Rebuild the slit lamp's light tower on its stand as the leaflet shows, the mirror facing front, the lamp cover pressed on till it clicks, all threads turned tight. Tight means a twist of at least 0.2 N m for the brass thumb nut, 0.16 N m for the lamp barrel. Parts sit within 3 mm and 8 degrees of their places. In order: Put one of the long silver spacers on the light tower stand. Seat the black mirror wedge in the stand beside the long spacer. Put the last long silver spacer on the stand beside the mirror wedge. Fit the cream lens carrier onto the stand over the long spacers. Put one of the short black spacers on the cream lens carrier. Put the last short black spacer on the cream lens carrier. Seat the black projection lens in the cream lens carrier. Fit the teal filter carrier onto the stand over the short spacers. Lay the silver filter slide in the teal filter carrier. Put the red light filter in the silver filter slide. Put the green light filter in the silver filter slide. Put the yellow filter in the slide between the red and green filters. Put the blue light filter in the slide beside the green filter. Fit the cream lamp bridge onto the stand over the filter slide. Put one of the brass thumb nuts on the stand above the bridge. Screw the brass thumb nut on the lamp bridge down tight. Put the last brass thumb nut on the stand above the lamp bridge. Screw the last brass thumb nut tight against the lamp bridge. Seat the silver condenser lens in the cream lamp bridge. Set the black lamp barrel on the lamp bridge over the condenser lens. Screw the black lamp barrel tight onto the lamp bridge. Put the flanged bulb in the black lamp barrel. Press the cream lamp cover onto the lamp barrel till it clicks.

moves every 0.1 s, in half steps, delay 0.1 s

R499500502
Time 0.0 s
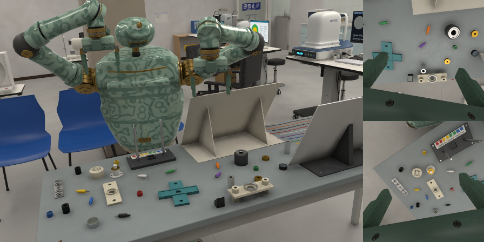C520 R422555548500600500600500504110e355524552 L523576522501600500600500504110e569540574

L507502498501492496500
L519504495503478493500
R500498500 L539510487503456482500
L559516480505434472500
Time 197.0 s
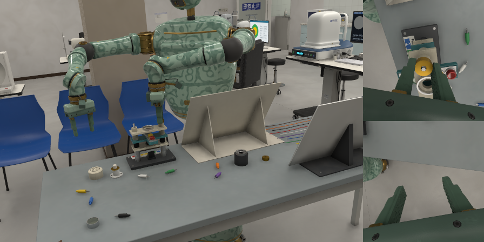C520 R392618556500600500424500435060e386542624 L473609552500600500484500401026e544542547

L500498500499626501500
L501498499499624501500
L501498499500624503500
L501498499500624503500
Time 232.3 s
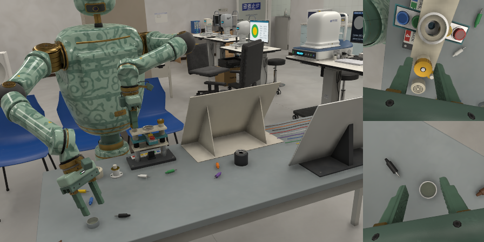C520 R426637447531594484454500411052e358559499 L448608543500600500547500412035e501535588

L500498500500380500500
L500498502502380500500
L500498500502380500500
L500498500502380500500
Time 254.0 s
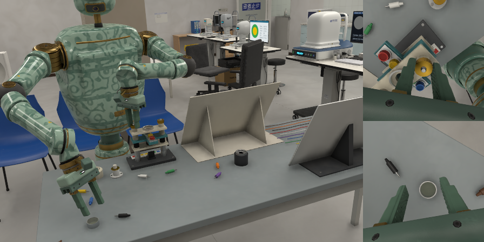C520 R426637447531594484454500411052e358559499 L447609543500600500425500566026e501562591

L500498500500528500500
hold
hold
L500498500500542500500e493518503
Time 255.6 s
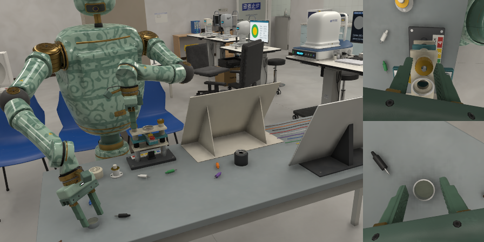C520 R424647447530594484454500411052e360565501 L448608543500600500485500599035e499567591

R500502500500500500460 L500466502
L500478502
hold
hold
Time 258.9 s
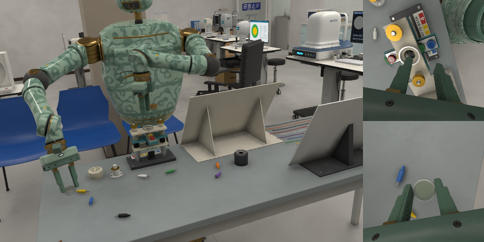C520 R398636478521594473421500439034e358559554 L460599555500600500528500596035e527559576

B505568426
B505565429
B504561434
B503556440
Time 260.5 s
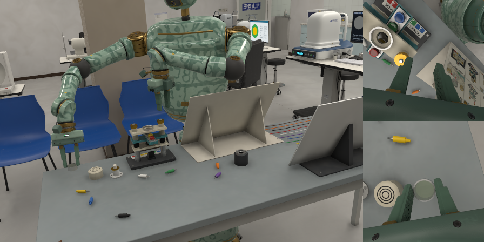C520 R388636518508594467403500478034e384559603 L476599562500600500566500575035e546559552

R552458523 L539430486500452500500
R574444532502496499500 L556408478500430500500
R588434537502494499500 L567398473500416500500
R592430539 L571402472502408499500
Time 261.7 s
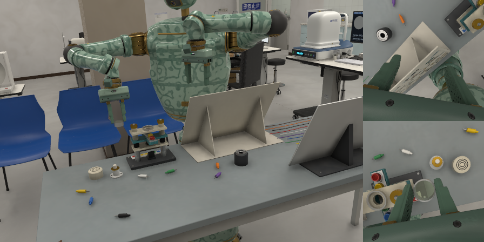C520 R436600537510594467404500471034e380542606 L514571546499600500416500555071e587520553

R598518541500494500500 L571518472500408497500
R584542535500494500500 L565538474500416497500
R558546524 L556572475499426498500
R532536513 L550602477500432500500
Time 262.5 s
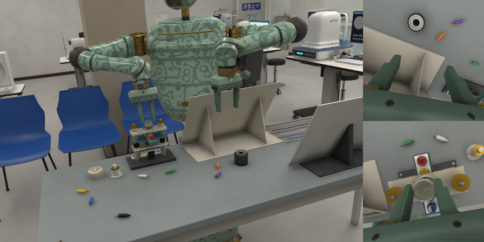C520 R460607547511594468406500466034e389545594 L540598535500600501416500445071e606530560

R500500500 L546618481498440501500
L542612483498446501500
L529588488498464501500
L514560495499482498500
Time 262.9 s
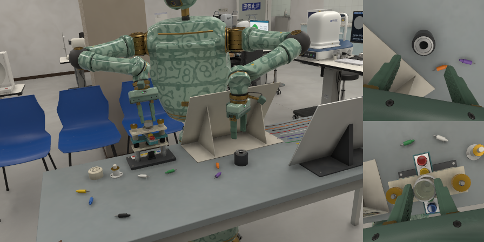C520 R460607547511594468406500466034e389545594 L551625531500600501450501413071e610544562

L503528498
L500508500
L500500500498500501500
hold
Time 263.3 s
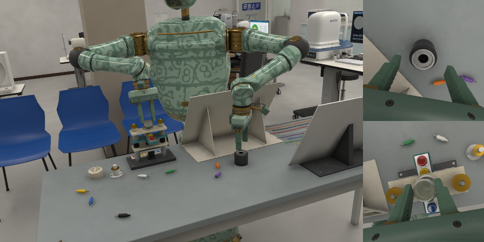C520 R460607547511594468406500466034e389545594 L552631530501600500454501411071e609546562

L498498501
hold
R497504500
R496508498
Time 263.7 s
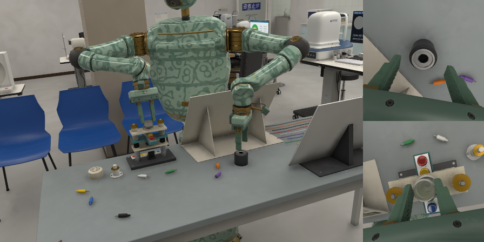C520 R460607547511594468406500466034e389545594 L551631531500600500454500411071e610546562

R496512498
R499514498
R500514500
R500512500
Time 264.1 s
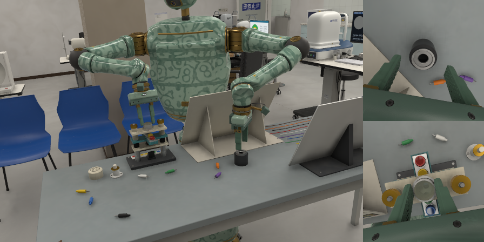C520 R460609546511594468406500466034e389547594 L551631531500600500454500411071e610546562

R500506500
R500504500
hold
hold
R500504500500500500512 L498518501
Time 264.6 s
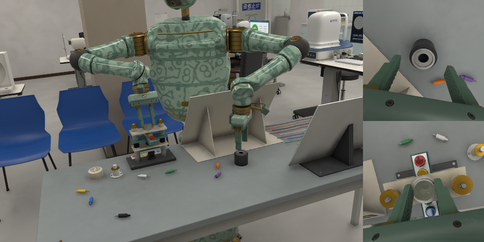C520 R460610547512594468406500466034e389547594 L551631531500600500454500411071e610546562

L496538501
L497548502e488520494
R501496502 L497544502e488518494
R499482506 L500532503
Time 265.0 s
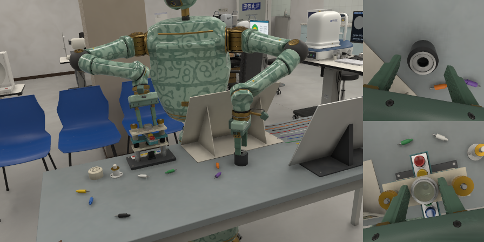C520 R459611546512594468406500466046e389548594 L551637531500600500454500411071e608549561

R497468510 L500520503500500500460
R497458510 L500508500498500501460
R498460507 L500502500498500501460
R500474503 L500502500500500500490
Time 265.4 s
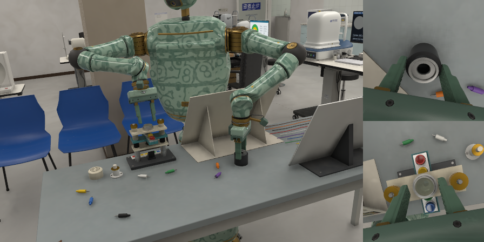C520 R459606548512594467406500466046e388545595 L551642531500600500454500411053e607551560

R500490500 L500502500500500500490
L500502500500500500490
hold
hold
hold
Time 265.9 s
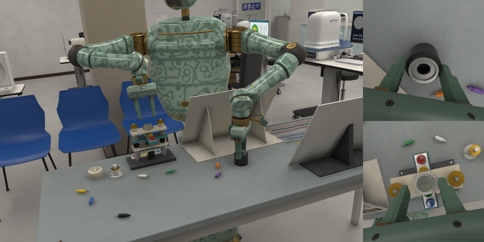C520 R459602548512594468406500466046e388543595 L551642531500600500454501411053e606551560

hold
hold
R502500499
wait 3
R489490498503500500500 L500482500
R472480493504500502500 L500458500
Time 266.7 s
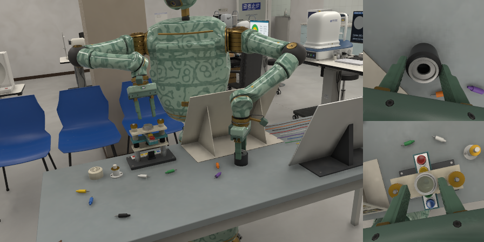C520 R459602548512594468406500466046e388543595 L551642531500600500454501411053e606551560

R442480486508500504500 L496420501498496501500
R416488481514500505500 L491390504500492500500
R396498478516500505500 L485372504502488499500
R389508475516500505500 L481368504502486499500e502424503
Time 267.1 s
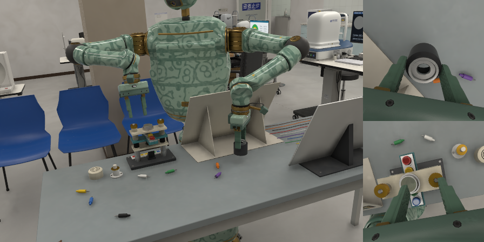C520 R448600545509596474406500466046e384540599 L550627531500600499457499410053e610544562

R388524474518500507500 L481366504502484499500
R394536475516500508500 L476366505502480499500
R396546475515502506500 L465370506502470499500
R398550477515502506500 L450376510502460499500
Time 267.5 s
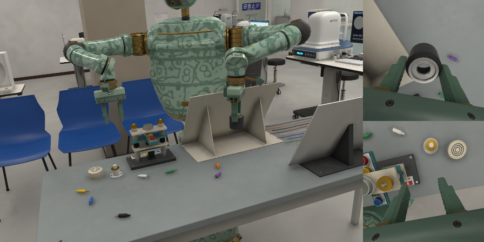C520 R426604540506599486406500465046e380540605 L546600532500600500468499405053e610529563

R400550477515500506500 L438382514502448499500
R410546477513500508500 L431388514500442500500
R434534485509500506500 L426396515500438500500
R458522491504500505500 L422410516501434502500e423412510
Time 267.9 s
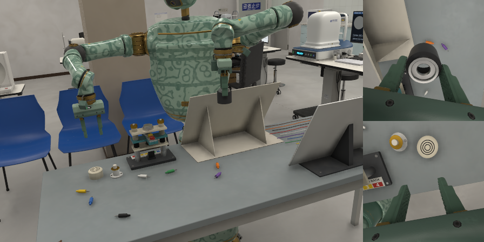C520 R405614535502600498406501466046e382543603 L534576534500600499502499400053e600512562

R479508496501500504500 L410440517501424502500
L398470521500414500500
L388490521500406500500e388458501
R501500502500500500500 L386498521500402500500e392482496
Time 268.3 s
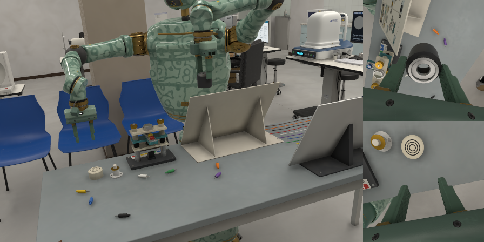C520 R399617534500600500406500466046e383544601 L515562537500600500553500415053e582496563

R501500502 L386506521500404500500e398508487
L390518523500406503500e405524483
L400546520500414503500e414540479
L409574518498422501500e414548482
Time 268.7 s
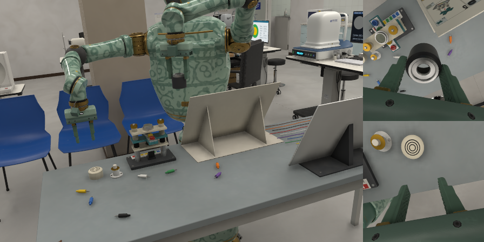C520 R399618534500600500406500466046e383544601 L492564541501600500595499469053e560495562

L413592517498428501500e414558485
L415600516498430501500e417566489
L419602515500432503500e421576491
L425596513500436503500e428578497
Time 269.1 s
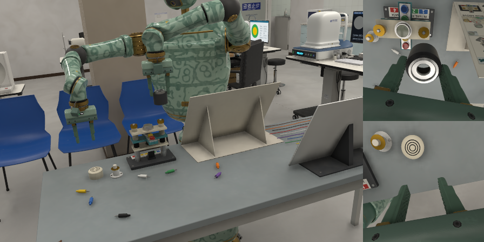C520 R400618534500600500406500466046e383544601 L473581545501600500597499523053e541507559

L444576512498452501500e444564502
L466552508498470501500e466546501
L485528504498486501500e489526498
hold
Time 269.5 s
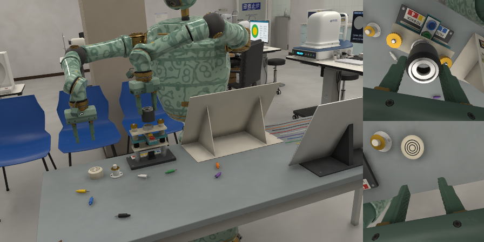C520 R399618534500600500406500466046e383544601 L461597547501600500583499555053e529520559

hold
hold
L500512500500476500500
L499526498500450500500
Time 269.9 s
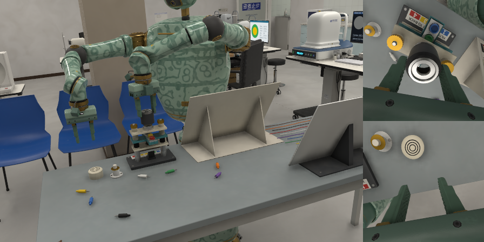C520 R400618534500600500406500466046e383544601 L461599547500600500582500557053e528521559

L497528500500444500500
L500520500500456500500
L501510502500474500500
L500502500
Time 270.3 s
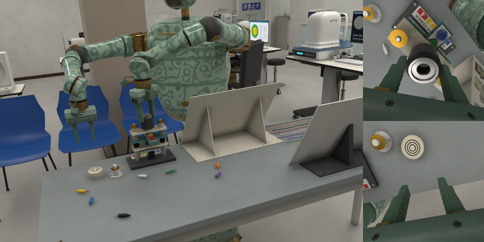C520 R400618534500600500406500466046e383544601 L460604547500600500556500583053e526522560

hold
hold
L500502500498548501500
L500502500498596501500
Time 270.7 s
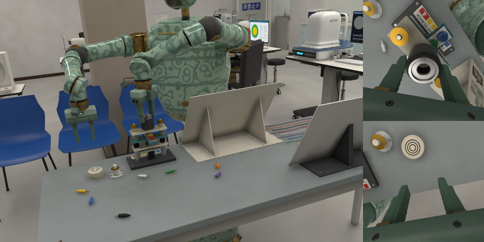C520 R400618534500600500406500466046e383544601 L460604547500600500555500584053e526522560

L500502500498618501500
L500502500500620503500
L500502500501620502500e512530489
L500502500501622502500
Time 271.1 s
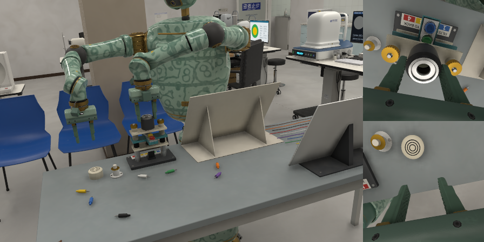C520 R400618534500600500406500466046e383544601 L460604547501600500597499525053e529528557

L500502500500620503500
L500500500500620503500
L500500500501622502500
L500500500501622502500
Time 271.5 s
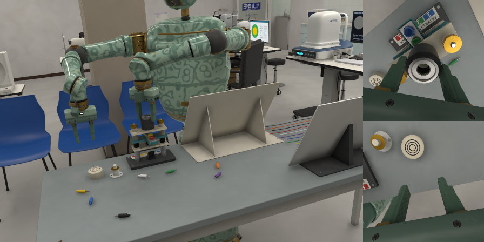C520 R399618534500600500406500466046e383544601 L460604547501600499583499444053e530535555

L500500500501620502500
L500500500501618502500
L500500500501618502500
L500500500501618502500
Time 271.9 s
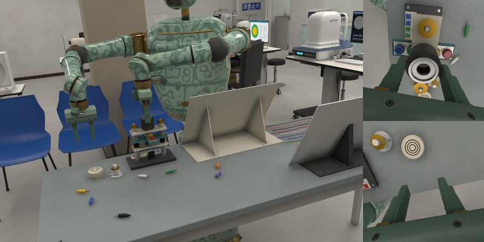C520 R400618534500600500406500466046e383544601 L460604547501600499511499401053e531542555

L500500500501620502500
L500500500501620502500
L499500498500618500500
L499500498498616501500
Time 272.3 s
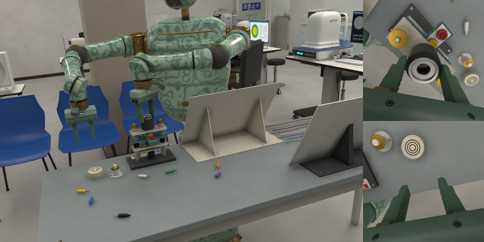C520 R400618534500600500406500466046e383544601 L460604547500600500432500427053e532549555

L499500498498618501500
L499500498498620501500
L499500498498620501500
L499500498498618501500
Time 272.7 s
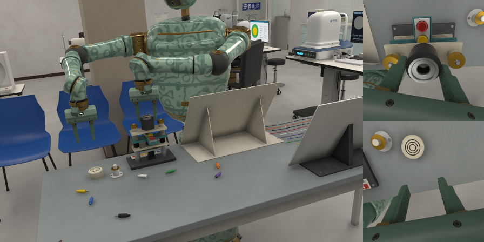C520 R400618534500600500406500466046e383544601 L460605547501600500400501503053e532554556

L499500498500618503500
L499500498500618503500
L499500498500618503500
L499500498500610503500
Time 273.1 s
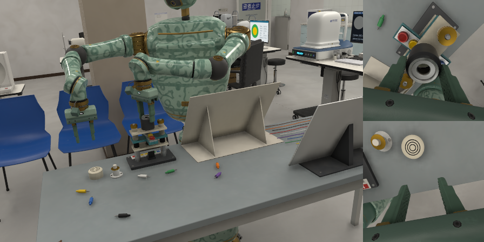C520 R400617534500600500406500466046e383544601 L460605547501600500437501577053e531559558

L499500498500570503500
L499500498501528502500
hold
hold
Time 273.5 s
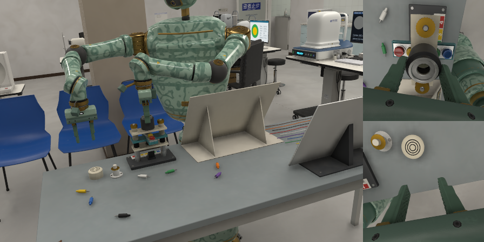C520 R400617534500600500406500466046e383544601 L460605547500600500484500599053e530562559

L499500498500498500510
L499500498500498500509
hold
hold
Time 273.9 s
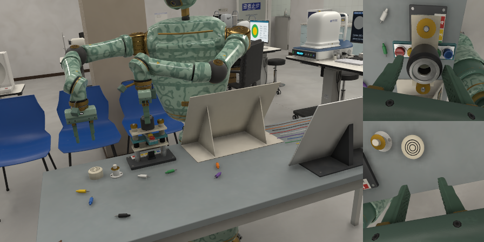C520 R400618534500600500406500466046e383544601 L460605547501600499484501599062e530562559

L501498502501492502500
L501498502500450500500
L501498502500404500500
L501498502500380500500
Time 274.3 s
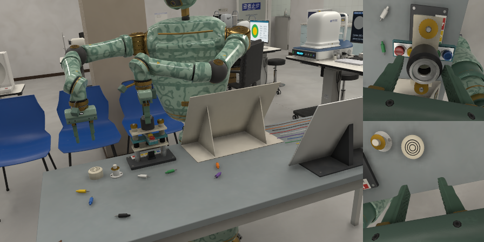C520 R400618534500600500406500466046e383544601 L460605547500600500471500596062e531562558

L500498500500376500500
L500500500502374499500
L501500502503376500500
L501498502500376500500
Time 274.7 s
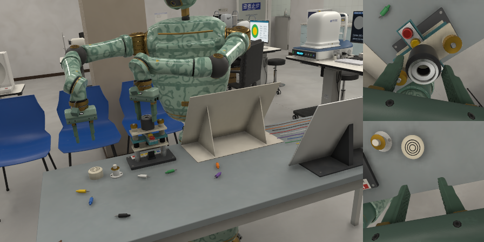C520 R400618534500600500406500466046e383544601 L460605547500600500408500539062e531556556

L501496502500376500500
L500498503500374500500
L501498502502374499500
L500498500502376499500
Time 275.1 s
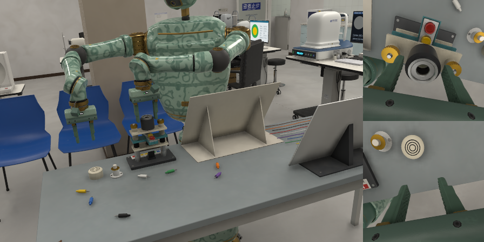C520 R400618534500600500406500466046e383544601 L460605547500600499413500452062e532550555

L500498500500376500500
L501500502500376500500
L501498502500376500500
L501498502502374499500
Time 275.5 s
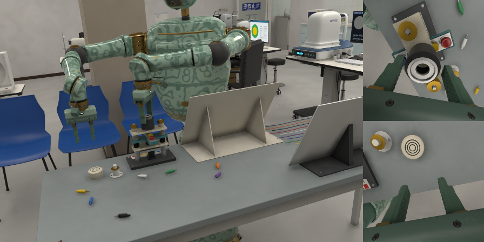C520 R400618534500600500406500466046e383544601 L460605547500600499483499401062e532543555

L501498502503374500500
L501498502501376502500
L500498500500376500500
L501498502500376500500
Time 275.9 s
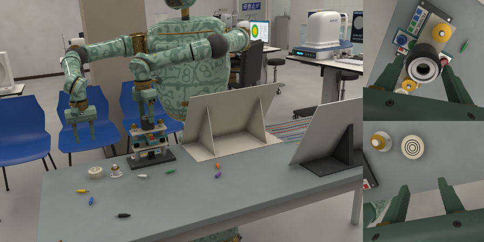C520 R399618534500600500406500466046e383544601 L460604547500600500567500426062e531537555

L501498502500374500500
L501498502500374500500
L500498500502384499460
L500498500500426500460
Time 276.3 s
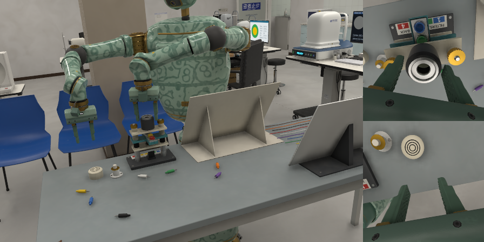C520 R400618534500600500406500466046e383544601 L460604547500600499600500506062e529530557

L500498500500470500490
L500498500500496500490
L500498500500510500490
L500498500500552500500
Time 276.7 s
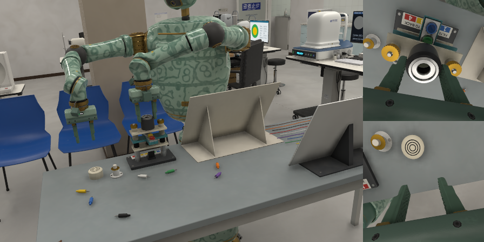C520 R400618534500600500406500466046e383544601 L460604547500600500592500539053e528527557

L500498500500596500500e507524492
L500498500500620500500
L500498500501624502500
L500498500501624502500
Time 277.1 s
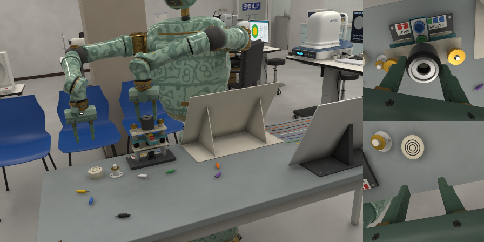C520 R399618534500600500406500466046e383544601 L460604547501600500599499483053e530532556

L500498500500624503500
L500498500500624503500
L500498500501624502500
L500498500500624500500
